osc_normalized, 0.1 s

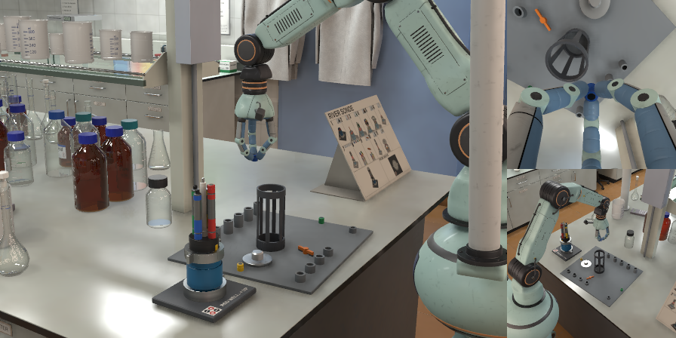R 523 15 1051, 0 -1 -100, 98 19 -1, 10, tips 0 -12 146, 10 6 146, -12 7 145. Base. Camera -303 1311 1446, 52 -81 -27, -84 -54 1

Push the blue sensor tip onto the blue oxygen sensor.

[-0.029, 0.140, 0.041, 0.000, 0.000, 0.000, 1.00, 0.000, 0.000, 0.000, 0.000, 0.000, 0.000, 0.000, 0.000, 0.000, 0.000, 0.000, 0.000]
